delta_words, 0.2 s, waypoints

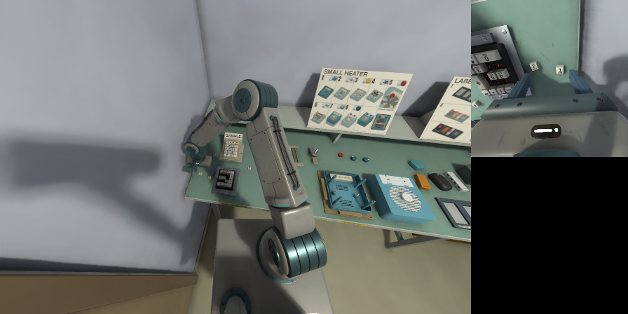R -173 723 449, 1 100 0, -98 1 22, 80. Base. Camera 766, 0 80 60, 100 0 0

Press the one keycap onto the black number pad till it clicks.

R down 27 away 1 open 1 B500500500
